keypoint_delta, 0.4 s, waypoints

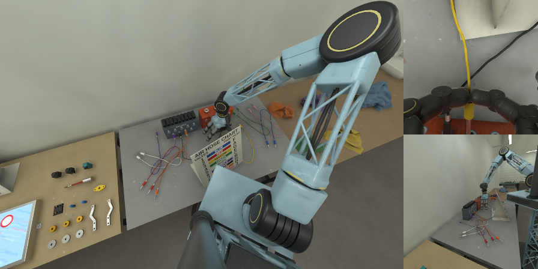R 127 821 456, 4 100 -8, -93 0 -37, 0, tips 0 -14 158, 30 103 173, 0 8 160, -30 103 172. Camera 867, 0 89 46, 100 0 0

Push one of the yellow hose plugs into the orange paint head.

R492515500500500501500500501t500505497i500496502m500492495r500491503
